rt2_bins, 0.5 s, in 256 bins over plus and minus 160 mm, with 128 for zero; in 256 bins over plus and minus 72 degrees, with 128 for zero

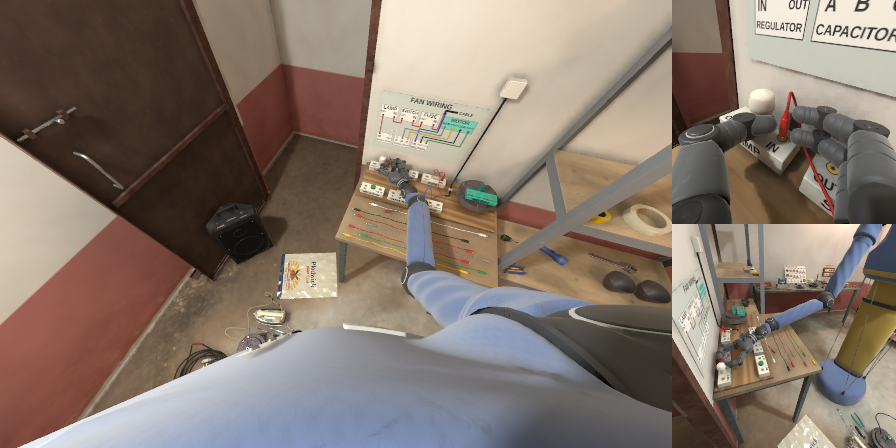R 1062 -383 851, 98 14 -16, 16 -99 7, 17, tips 0 -20 159, 15 19 160, -15 19 160. Base. Camera 126 -11 1734, 53 -4 -85, -8 -100 0

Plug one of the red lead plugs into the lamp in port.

0 132 128 134 113 126 141 228 128 128 128 128 128 128 128 128 128 128 128 128
